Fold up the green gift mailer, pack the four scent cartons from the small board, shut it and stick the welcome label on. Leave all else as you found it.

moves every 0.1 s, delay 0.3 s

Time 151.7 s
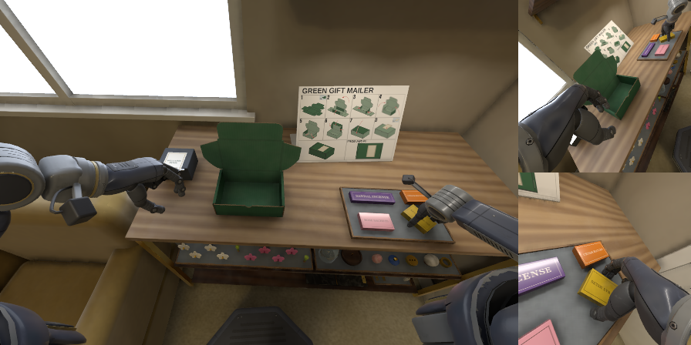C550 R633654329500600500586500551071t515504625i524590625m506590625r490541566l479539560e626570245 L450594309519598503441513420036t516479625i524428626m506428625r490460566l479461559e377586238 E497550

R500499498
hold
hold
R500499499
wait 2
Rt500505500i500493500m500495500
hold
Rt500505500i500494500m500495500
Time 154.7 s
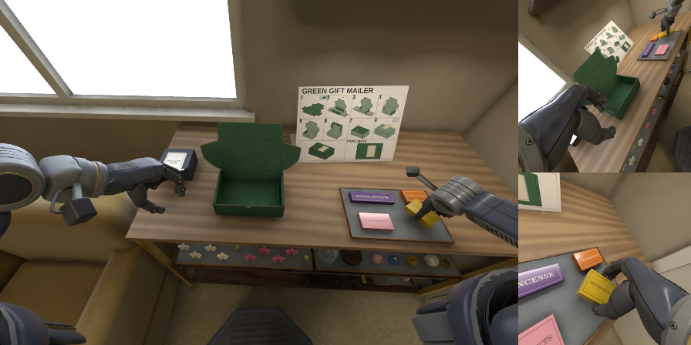C550 R630644330500600500585500552050t516513624i523578625m506578625r490542558l479540552e627563245 L450595309519598503441513420036t516479625i524428626m506428625r490460566l479461559e377586239 E497550

R446492507500491501500e497502526
R446493506500491501500e495505529
R446493506500491500500e493505533
R446493507500490500500e491506535
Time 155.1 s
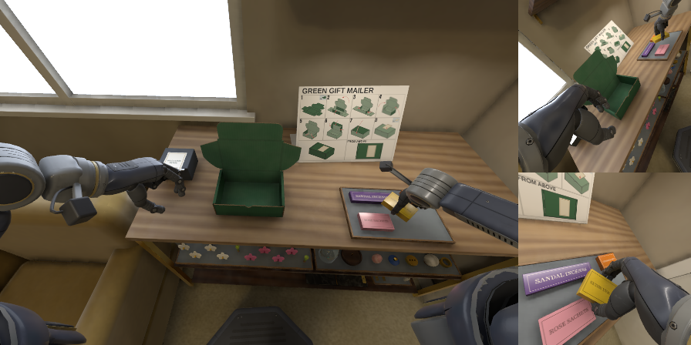C550 R609639333500600500578500562050t516513624i523578625m506578625r490542556l478541551e627562252 L450595309519598502441513420036t516479625i524428626m506428625r490460566l479461559e377586238 E497550

R446493507500490501500e488505537
R447494506500490501500e485505538
R447494506500490500500e481507540
R446495507500490500500e478507541
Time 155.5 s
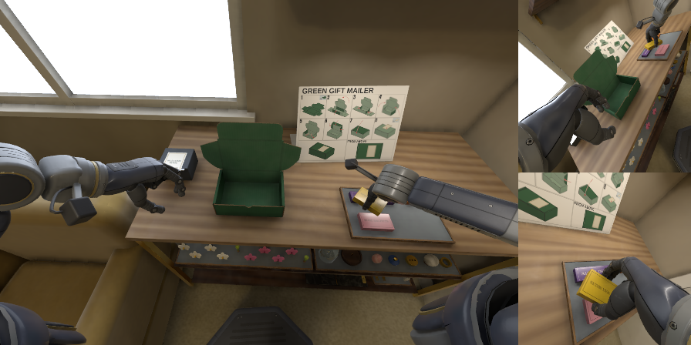C550 R585636336500600500569500573050t516513624i523578625m506578625r490542556l478541551e624564266 L450594309519598503441513420036t516479625i524428626m506428625r490460566l479461559e377586238 E497550

R446496507500489501500e475506539
R446496506500489501500e472504538
R446496506500489500500e469505537
R446497507500489500500e465506535
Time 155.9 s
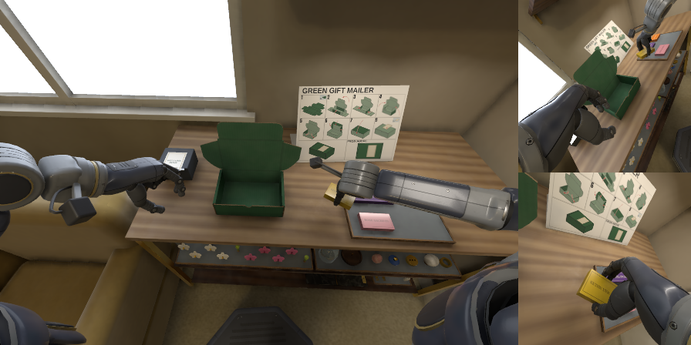C550 R561634339500600500557500582050t516513624i523578625m506578625r490542556l478541551e616567283 L450594309519598503441513420036t516479625i524428626m506428625r490460566l479461559e377585238 E497550

R446498507501489501500e465504531
R447498506501489501500e461501529
R447498507500489500500
R447499507500489500500
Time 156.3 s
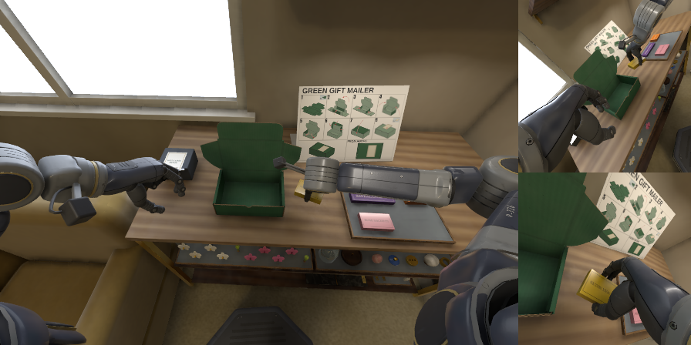C550 R538632342499600500542501591050t516513624i523578625m506578625r490542556l478541551e602569299 L451594309519598503441513420036t516479625i524428626m506428625r490460566l479461559e377585238 E497550

R448500507500489500500e460503519
R451500507501490500500e461500516
R454500507501490500500e462498513
R456500507500491500500e464499510
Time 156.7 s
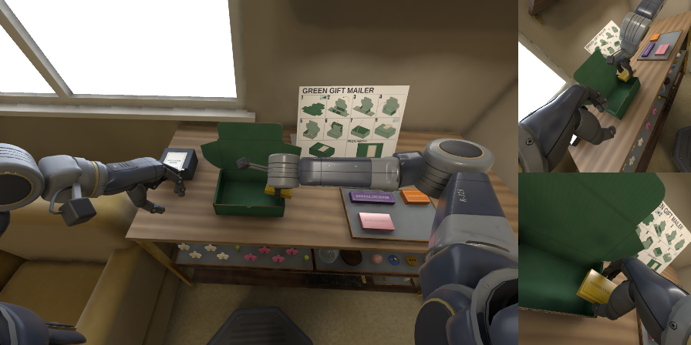C550 R514632345499600500527501596050t516513624i523578625m506578625r490542556l478541551e585570310 L451594309519598503441513420036t516479625i524428626m506428625r490460566l479461559e377585238 E497550

R458500507500491501500e466501507
R461501506501492501500e467501505
R472501504501494500500e475501503
R488499501
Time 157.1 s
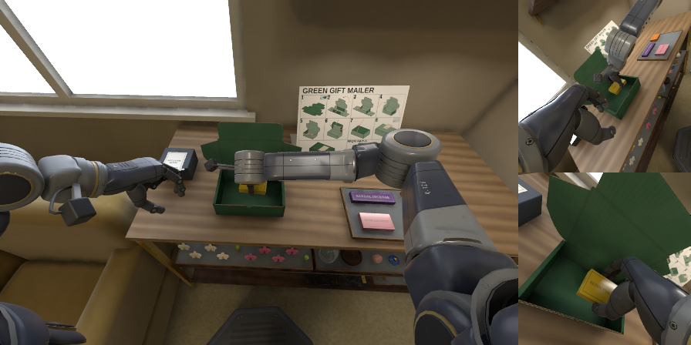C550 R493633349500600500512500599050t516513624i523578625m506578625r490542556l478541551e568570316 L451594309519598503441513420036t516479625i524428626m506428625r490460566l479461559e378585238 E497550

R499499500 L502499499
hold
hold
R501499499
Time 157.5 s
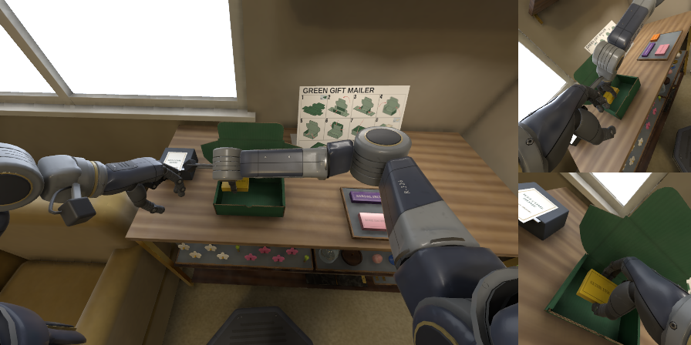C550 R481633351501600500503500600050t516513624i523578625m506578625r490542556l478541551e558570318 L451594309519598503441514420036t516479625i524428626m506428625r490460566l479461559e378585238 E497550

hold
hold
R502499499
hold
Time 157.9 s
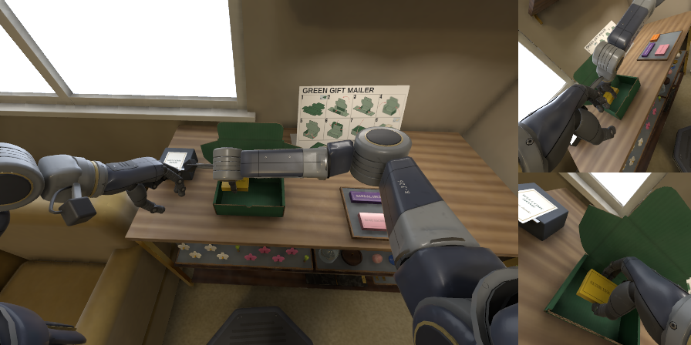C550 R481633351500600500504500600050t516513624i523578625m506578625r490542556l478541551e558570318 L451594309519598503441513420036t516479625i524428626m506428625r490460566l479461559e377585238 E497550

hold
hold
R501513500
R501527501
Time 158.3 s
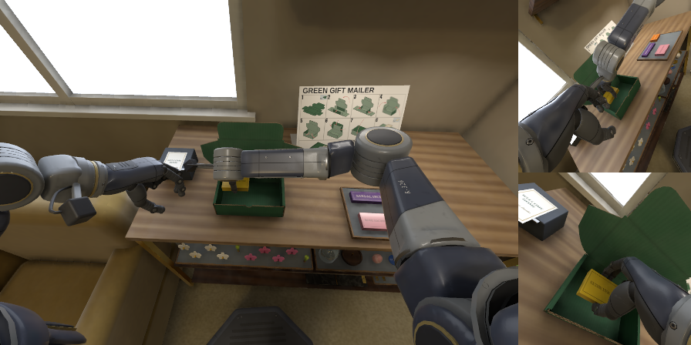C550 R481633351500600500504500600050t516513624i523578625m506578625r490542556l478541551e558570318 L451594309519598503441514420036t516479625i524428626m506428625r490460566l479461559e378585238 E497550

R501533502
R501532502e495514497
R501528501
R501523500
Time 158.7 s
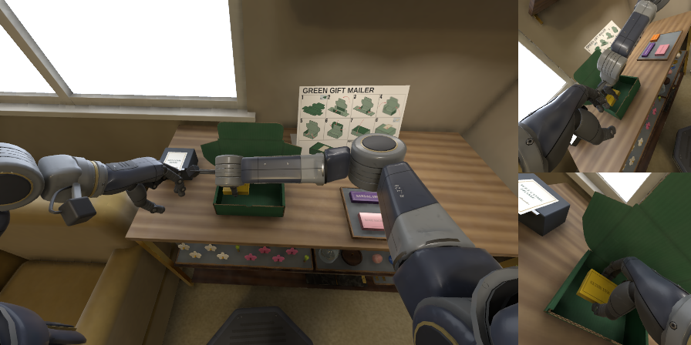C550 R481641351500600500504500600050t516513624i523577625m506578625r490542556l478541551e558574317 L451594309519598503441514420036t516479625i524428626m506428625r490460566l479461559e378585238 E497550

R501518500
R501514499
R501508499
hold
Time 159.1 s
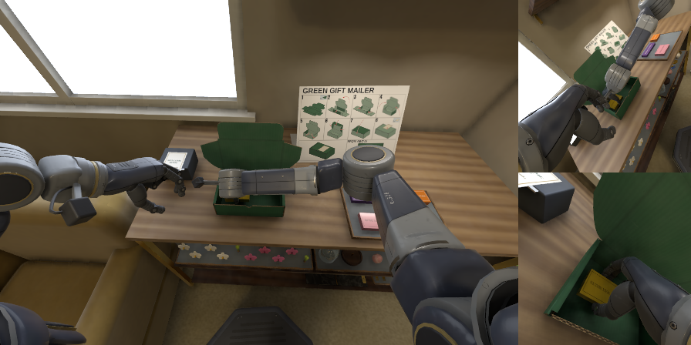C550 R481653352500600500504500600050t516513624i523577625m506578625r490542556l478541551e556580316 L451594309519598503441513420036t516479625i524428626m506428625r490460566l479461559e378585238 E497550

hold
hold
Rt500509499i500495499m500496499
Rt499500500i500499500m500499500
Rt500499500i500502500m500502500
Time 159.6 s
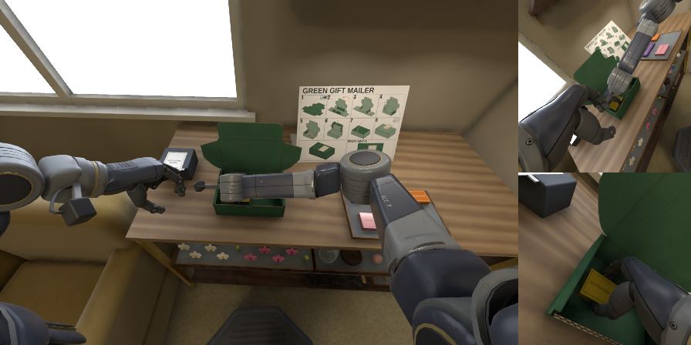C550 R481656352500600500504500600050t516513624i523578625m506578625r490542556l478541551e555582315 L451594309519598503441514420036t516479625i524428626m506428625r490460566l479461559e378585238 E497550

Rt500498500i500503500m500503500
Rt500497500i500504500m500504500
Rt500493500i500508500m500508500r500499502l500499502
Rt500495500r501497503
Rt500498500r500499506l500499505
Rr500499504
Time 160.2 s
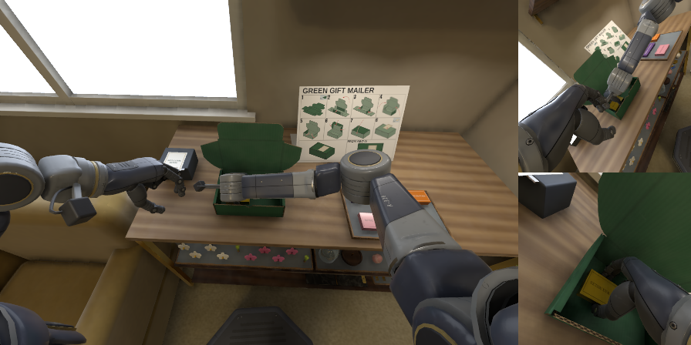C550 R481656352500600500504500600056t515510624i524581625m506581625r490542556l478541551e555582315 L451594309519598503441514420036t516479625i524428626m506428625r490460566l479461559e378585238 E497550

Rr500500503
Rr500500502l501500502
Rr500500502
R501488498r500500502l500500502
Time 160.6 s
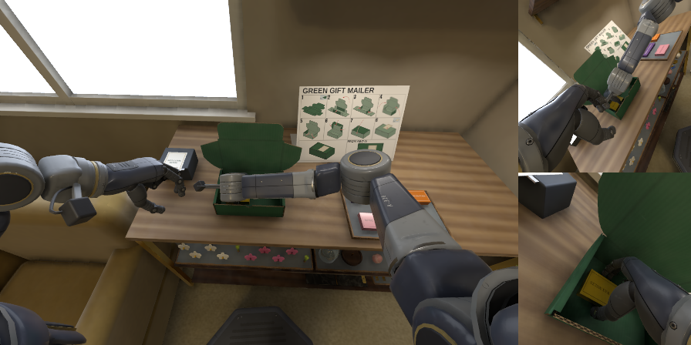C550 R481656352500600500504500600067t515505624i524587625m506588625r490540562l478539556e555582315 L451594309519598503441514420036t516479625i524428626m506428625r490460566l479461559e378585238 E497550

R501468497r500500502l500500502e504483505
R502454496r500500502e507476506
R503451495e508476505
R512459495e515479503
R528473495e529485499
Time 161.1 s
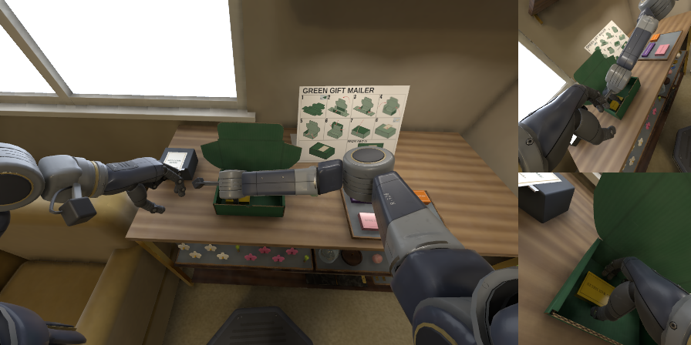C550 R481652352500600500504500600067t515505624i524587625m506588625r490540564l478539558e556579316 L451594309519598502441513420036t516479625i524428626m506428625r490460566l479461559e378585238 E497550

R544486495e544493493
R555494495499500501500e555496486
R561498494e559495480
R561499495e558493475
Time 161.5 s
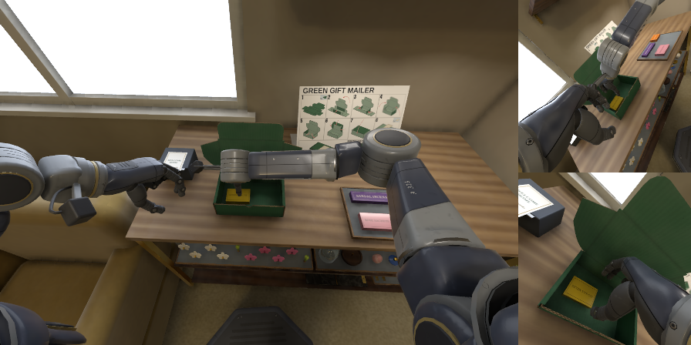C550 R487633350500600500504499600067t515505624i524587625m506588625r490540566l478539559e564570317 L451594309519598503441514420036t516479625i524428626m506428625r490460566l479461559e378585238 E497550

R560499496500499500500e556493469
R560499497e554494463
R560500497499499500500e549493459
R561501498e544490456
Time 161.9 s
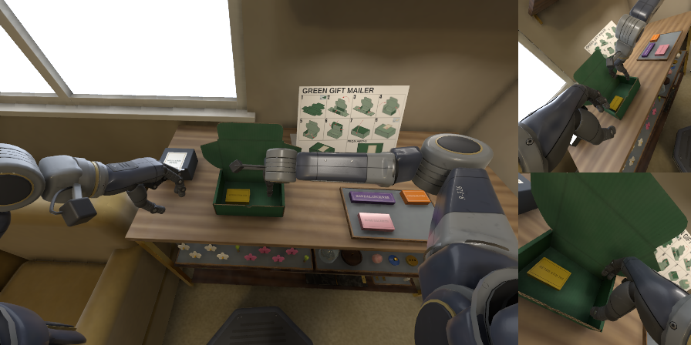C550 R511631348499600500504500600067t515505624i524587625m506588625r490540566l478539559e588568309 L451594309519598503441514420036t516479625i524428626m506428625r490460566l479461559e377586238 E497550

R561501499e539488454
R561502499e532488454
R560502500500500500500e526489455
R560502500e520488458
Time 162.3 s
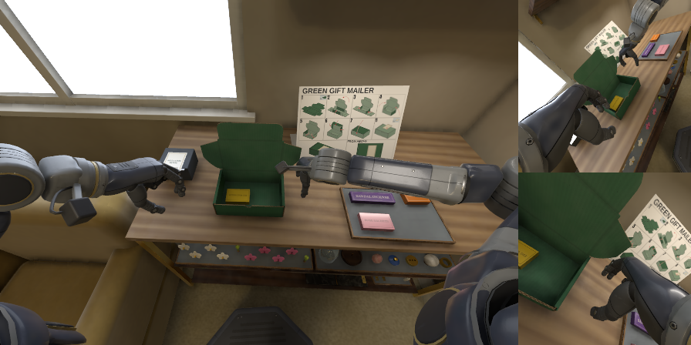C550 R535631348499600499502501600067t515505624i524587625m506588625r490540566l478539559e610564291 L451595309519598503441514420036t516479625i524428626m506428625r490460566l479461559e377586238 E497550

R560503501e515488461
R560504501500499500500e511486466
R560504501
R560504501
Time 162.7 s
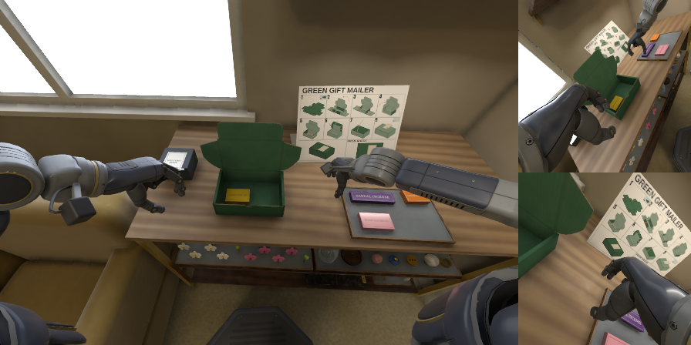C550 R564632348499600499502501600067t515505624i524587625m506588625r490540566l478539559e622559272 L451594309519598503441513420036t516479625i524428626m506428625r490460566l479461559e377585239 E497550

R560504501
R560505501
R558505501500499499500
R555505501e502517489
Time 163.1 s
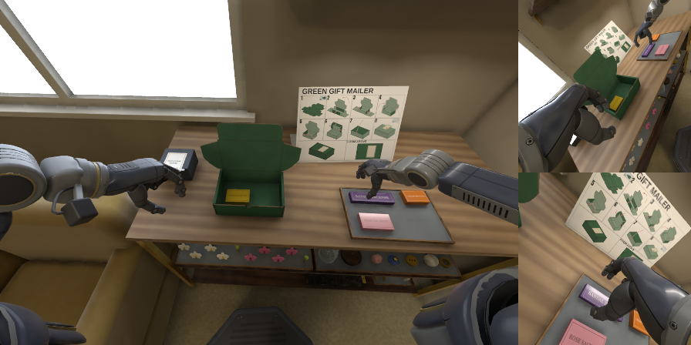C550 R591635349498600499501501600067t515505624i524587625m506588625r490540566l478539559e626555258 L451595309519598502441513420036t516479625i524428626m506428625r490460566l479461559e377586238 E497550

R553506500501499499500e501520492
R550506501e500523497
R547505500e499523501
R544505500500499499500e497520503
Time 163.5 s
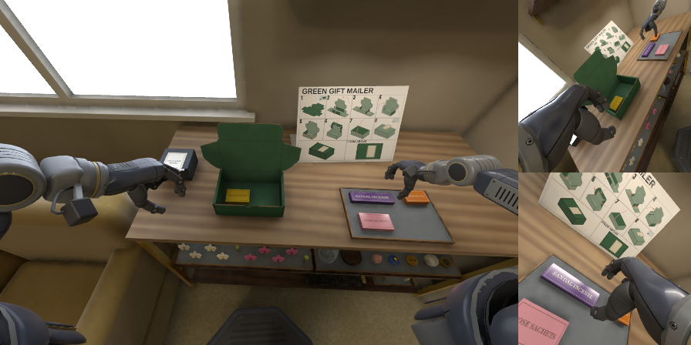C550 R616637350499600499500501600067t515505624i524587625m506588625r490540566l478539559e627558252 L451595309519598503441513420036t516479625i524428626m506428625r490460566l479461559e377586238 E497550

R532504499e497515504
R514502499e498506502
hold
hold
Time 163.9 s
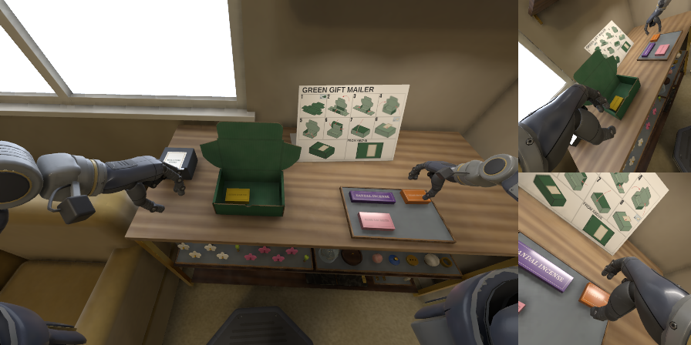C550 R637639351499600500500500600067t515505624i524587625m506588625r490540566l478539559e626567251 L451594309519598503441513420036t516479625i524428626m506428625r490460566l479461559e377585239 E497550

hold
hold
hold
hold
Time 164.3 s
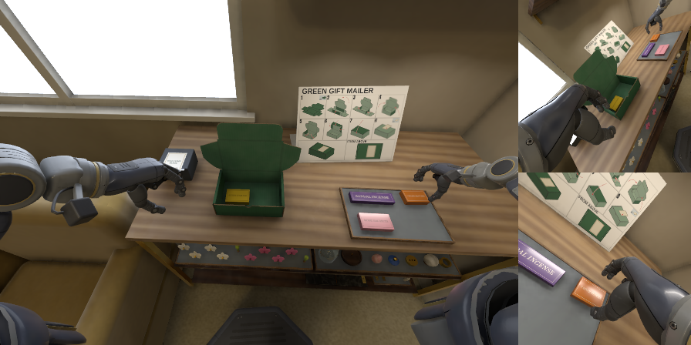C550 R641641351500600500499500600067t515505624i524587625m506588625r490540566l478539559e626570252 L451595309519598502441513420036t516479625i524428626m506428625r490460566l479461559e377586238 E497550

hold
R498514500
R498530501501501499500
R499533501
R500525500e496515505
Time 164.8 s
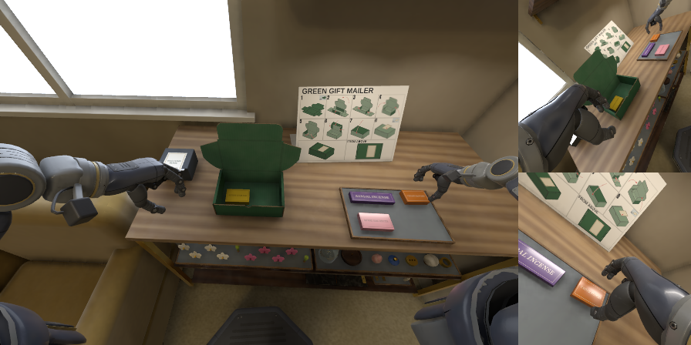C550 R641641351500600500499500600067t515505624i524587625m506588625r490540566l478539559e626570252 L451595309519598503441513420036t516479625i524428626m506428625r490460566l479461559e377586238 E497550

R500513499e498507503
R499503499500500500500e500500503
Re500499501
hold
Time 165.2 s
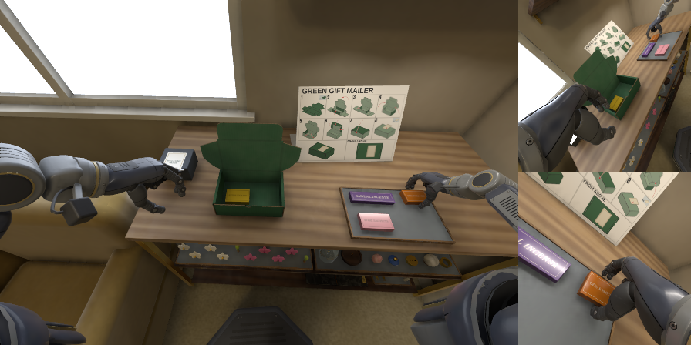C550 R641654351501600500500500600067t515505624i524587625m506588625r490540566l478539559e624577254 L450594309519598503441513420036t516479625i524428626m506428625r490460566l479461559e377586238 E497550

hold
Rt500504500i500495500m500496500
Rt500505500m500495500
Ri500495500m500495500
Rt500504500i500495500m500495500
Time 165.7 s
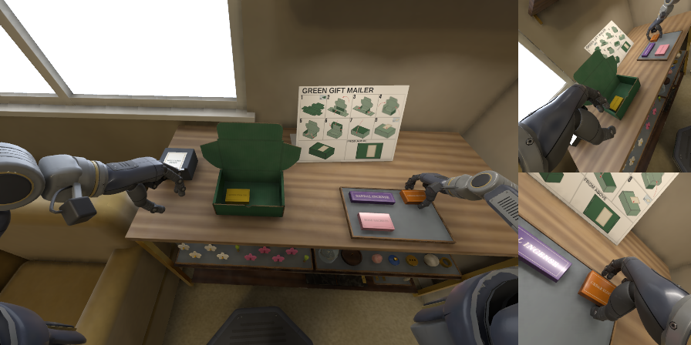C550 R641654351500600500500500600067t515505624i524587625m506588625r490540566l478539559e624577254 L451594309519598503441513420036t516479625i524428626m506428625r490460566l479461559e377585239 E497550

R500500498t500504500i500495500m500495500
Rt500504500i500499500m500499500
Rt500504500
Rt500504500
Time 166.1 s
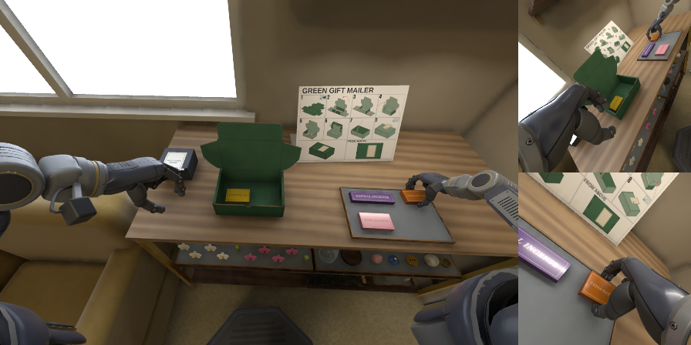C550 R641654352500600500500500600057t515511625i524582625m506584626r490540566l478539559e624577254 L451594309519598503441513420036t516479625i524428626m506428625r490460566l479461559e377585239 E497550

Rt500504500
Rt500504500i500499500
Rt500504500i500499500m500499500
Rt500504500
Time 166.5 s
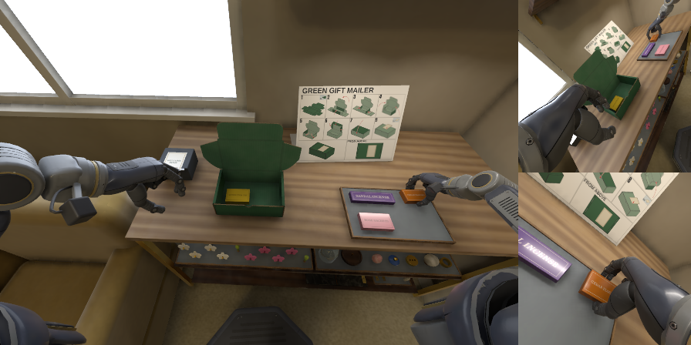C550 R641654351500600501500499600053t515515625i524582625m506584625r490540566l478539559e624578254 L451594309519598503441513420036t516479625i524428626m506428625r490460566l479461559e377585239 E497550

hold
Rt500501500i500498500m500498500
Rt500508498i500495500m500495499r500500498l501500499
Rt501514497i499492500m500492499r500500497l501500497
Rt501515496i499491499m499491498r500500497
Rt500514497i499490499m499490498r500500497l501500497
